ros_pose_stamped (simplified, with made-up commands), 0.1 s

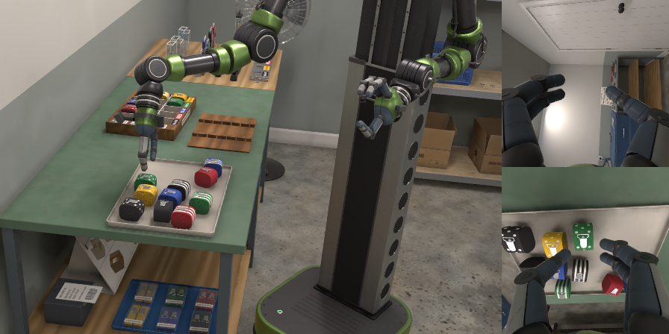R 635 -290 99, 0 -1 -100, -79 -61 1, 42, tips 0 -30 145, 12 29 146, -12 29 147. L 437 218 351, 98 -6 16, 17 11 -98, 55, tips 0 37 135, 12 -35 135, -12 -36 136. Base. Camera 1643 872 845, -70 -56 -44, -65 76 7
right_pose: {position: {x: 0.6350, y: -0.2901, z: 0.0987}, orientation: {x: 0.898, y: -0.439, z: 0.001, w: 0.004}}
right_gripper: {position: 0.0423}
right_thumb: {thumb_x: 0.0000, thumb_y: -0.0303, thumb_z: 0.1453}
right_index: {index_x: 0.0115, index_y: 0.0291, index_z: 0.1465}
right_middle: {middle_x: -0.0115, middle_y: 0.0292, middle_z: 0.1466}
left_pose: {position: {x: 0.4367, y: 0.2179, z: 0.3507}, orientation: {x: -0.414, y: 0.496, z: -0.523, w: 0.555}}
left_gripper: {position: 0.0555}
left_thumb: {thumb_x: 0.0000, thumb_y: 0.0369, thumb_z: 0.1348}
left_index: {index_x: 0.0115, index_y: -0.0354, index_z: 0.1355}
left_middle: {middle_x: -0.0115, middle_y: -0.0359, middle_z: 0.1356}
base: {forward: 0.0000, left: 0.0000, turn_left: 0.000}

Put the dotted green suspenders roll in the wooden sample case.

right_pose: {position: {x: 0.6393, y: -0.2875, z: 0.0966}, orientation: {x: 0.898, y: -0.439, z: 0.000, w: 0.006}}
right_gripper: {position: 0.0424}
right_thumb: {thumb_x: 0.0000, thumb_y: -0.0304, thumb_z: 0.1453}
right_index: {index_x: 0.0115, index_y: 0.0293, index_z: 0.1464}
right_middle: {middle_x: -0.0115, middle_y: 0.0294, middle_z: 0.1466}
left_pose: {position: {x: 0.4424, y: 0.2210, z: 0.3484}, orientation: {x: -0.416, y: 0.497, z: -0.523, w: 0.554}}
left_gripper: {position: 0.0552}
left_thumb: {thumb_x: 0.0000, thumb_y: 0.0369, thumb_z: 0.1344}
left_index: {index_x: 0.0115, index_y: -0.0357, index_z: 0.1355}
left_middle: {middle_x: -0.0115, middle_y: -0.0363, middle_z: 0.1356}
base: {forward: 0.0008, left: 0.0005, turn_left: 0.000}
